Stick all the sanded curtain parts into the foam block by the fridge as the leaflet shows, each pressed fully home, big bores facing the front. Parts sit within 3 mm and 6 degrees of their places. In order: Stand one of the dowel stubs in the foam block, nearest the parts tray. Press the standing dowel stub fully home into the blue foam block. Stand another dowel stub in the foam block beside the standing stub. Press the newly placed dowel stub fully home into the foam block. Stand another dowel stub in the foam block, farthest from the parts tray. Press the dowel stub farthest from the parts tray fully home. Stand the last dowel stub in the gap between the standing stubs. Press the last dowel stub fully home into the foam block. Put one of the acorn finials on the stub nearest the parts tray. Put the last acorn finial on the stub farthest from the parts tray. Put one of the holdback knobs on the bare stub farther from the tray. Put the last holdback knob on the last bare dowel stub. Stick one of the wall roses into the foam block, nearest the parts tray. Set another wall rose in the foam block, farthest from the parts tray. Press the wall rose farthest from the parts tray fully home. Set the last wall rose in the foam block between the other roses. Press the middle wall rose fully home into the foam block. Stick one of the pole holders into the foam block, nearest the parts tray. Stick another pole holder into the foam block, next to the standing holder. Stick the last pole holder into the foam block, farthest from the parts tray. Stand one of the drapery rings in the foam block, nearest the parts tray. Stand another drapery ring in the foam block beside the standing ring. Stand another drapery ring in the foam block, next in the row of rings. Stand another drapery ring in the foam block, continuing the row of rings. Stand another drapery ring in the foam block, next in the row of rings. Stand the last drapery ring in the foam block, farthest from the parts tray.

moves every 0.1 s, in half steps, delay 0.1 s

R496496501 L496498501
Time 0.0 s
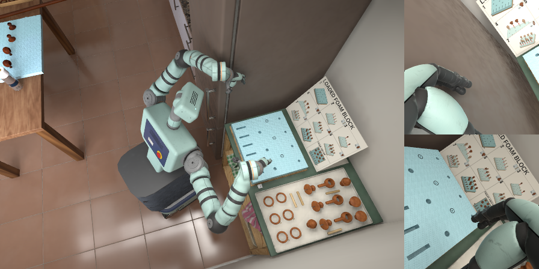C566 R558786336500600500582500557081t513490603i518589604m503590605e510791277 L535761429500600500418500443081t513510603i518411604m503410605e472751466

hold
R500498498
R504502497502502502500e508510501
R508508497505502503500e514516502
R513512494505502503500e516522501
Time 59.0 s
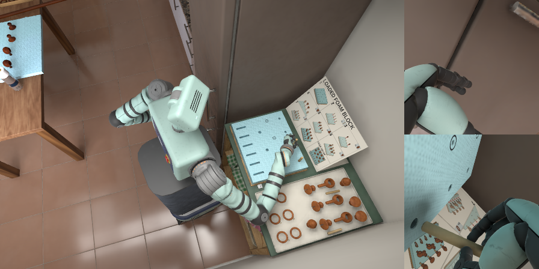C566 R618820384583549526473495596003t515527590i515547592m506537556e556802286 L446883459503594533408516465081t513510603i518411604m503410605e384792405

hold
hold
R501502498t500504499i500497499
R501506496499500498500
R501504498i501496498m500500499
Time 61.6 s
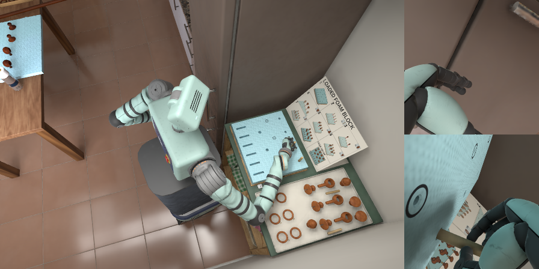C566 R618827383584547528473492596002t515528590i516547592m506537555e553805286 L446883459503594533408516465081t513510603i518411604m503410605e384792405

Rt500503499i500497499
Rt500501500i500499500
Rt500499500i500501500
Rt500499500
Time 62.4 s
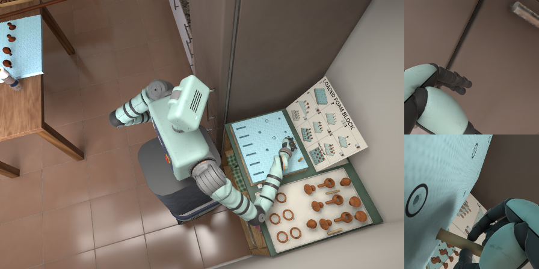C566 R618827383584547528473492596007t514524590i515551592m506537555e553805286 L446883459503594533408516465081t513510603i518411604m503410605e384792405

R500496500t500501500i499503500m500499504
R500486500m499500505
R501474498m499500504
R501468498m500500503
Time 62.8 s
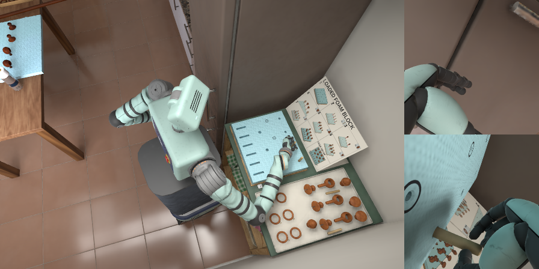C566 R618825383584547528473492596009t514524590i515554592m505537560e553805286 L446883459503594533408516465081t513510603i518411604m503410605e384792405

R502468499e508492498
R502478499e504496499
Re500498500
hold
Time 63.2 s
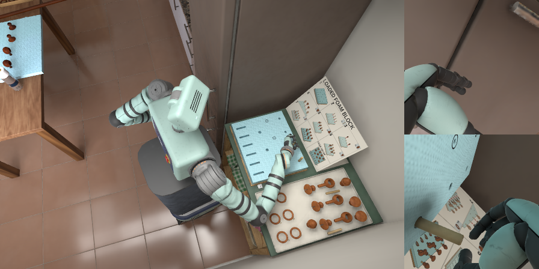C566 R618820383584547528473492596008t514525590i515554592m506537562e555803285 L446883459503594533408516465081t513510603i518411604m503410605e384792405

hold
Rt500502500i500497500
Rt501504500i501495500
Ri501495500
Rt500503500i501495500
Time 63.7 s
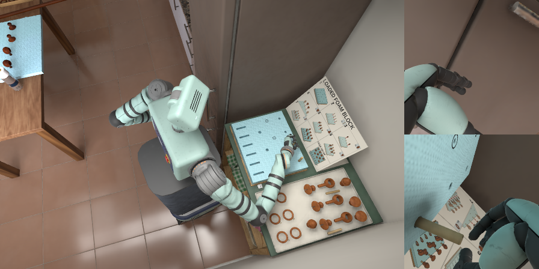C566 R618820383584547528473492596006t514526591i515552592m506537562e555803285 L446883459503594533408516465081t513510603i518411604m503410605e384792405

Ri501495500
Rt500502500i501495500
Rt500503500i500495499
Rt500504500
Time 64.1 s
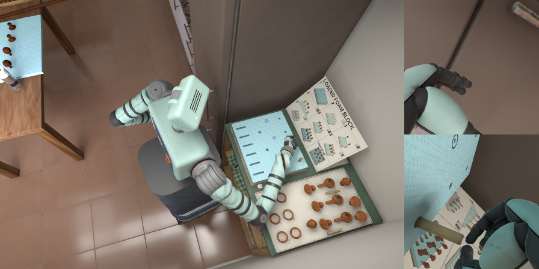C566 R618820383584547528473492596000t515529591i516546592m506537562e555803285 L446883459503594533408516465081t513510603i518411604m503410605e384792405

Rt500504500
R500504500t500504500i500499500
R500512500t500505500
R502516501t500502498i500497498
